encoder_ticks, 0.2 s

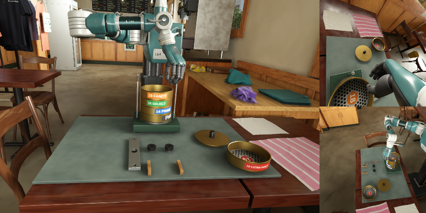R joints 95 45 -87 122 83 -78 42, 435 -50 246, -23 -16 -96, 78 56 -28, 22, tips 15 28 125, 21 65 126, 3 65 125, -12 66 121, -27 68 109. Torso joints 665. Base. Camera 1225 -332 412, -90 27 -33, 27 96 6
3130,2564,1060,3436,2989,1160,2526,22,15,28,125,21,65,126,3,65,125,-12,66,121,-27,68,109,665,0,0,2048

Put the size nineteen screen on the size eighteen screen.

3130,2563,1060,3435,2990,1159,2526,22,15,28,125,21,65,126,3,65,125,-12,66,121,-27,68,109,665,1,2,2048
